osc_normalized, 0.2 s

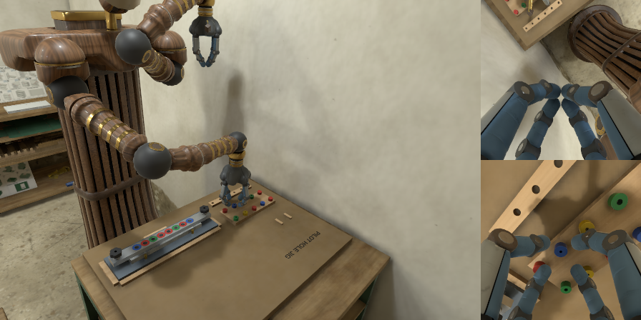R 537 150 79, 0 0 -100, 98 -20 0, 49, tips 0 -34 179, 34 -1 179, 1 34 178, -35 0 179. L 289 253 621, 0 0 -100, 0 -100 0, 10, tips 0 14 179, 14 0 178, 0 -15 179, -14 0 178. Base. Camera 1169 -782 867, -49 74 -46, 82 57 4

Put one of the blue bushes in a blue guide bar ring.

[0.007, -0.013, -0.055, 0.000, 0.000, 0.000, 0.59, 0.000, 0.034, 0.004, -0.032, 0.010, 0.001, -0.009, -0.024, 0.001, 0.025, 0.001, 0.000, 0.000, 0.000, 0.000, 0.000, 0.000, 0.000, 0.90, 0.000, 0.000, 0.000, 0.000, 0.000, 0.000, 0.000, 0.000, 0.000, 0.000, 0.000, 0.000, 0.000, 0.000, 0.000]
